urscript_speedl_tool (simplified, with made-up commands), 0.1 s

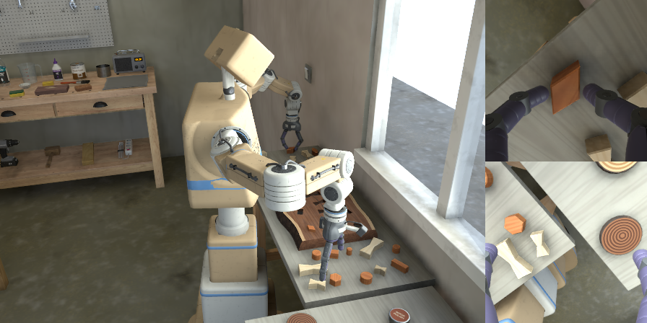R 223 828 1008, 0 100 0, -50 0 -86, 126, tips 0 -74 146, 0 74 147. L 213 966 2071, 0 100 0, 91 0 -42, 32, tips 0 24 146, 0 -24 147. Base. Camera 996, -2 45 89, 100 4 0

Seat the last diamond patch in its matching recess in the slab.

right: speedl(in_tool([0.000, 0.000, 0.000, 0.00, 0.00, 0.00]), a=5)
right: rq_move(0)
right: set_thumb([0.000, 0.000, 0.000])
right: set_index([0.000, 0.000, 0.000])
left: speedl(in_tool([-0.002, 0.003, 0.004, 0.00, 0.00, 0.00]), a=5)
left: rq_move(215)
left: set_thumb([0.000, -0.023, 0.000])
left: set_index([0.000, 0.018, 0.000])
set_base([0.000, 0.000, 0.00])
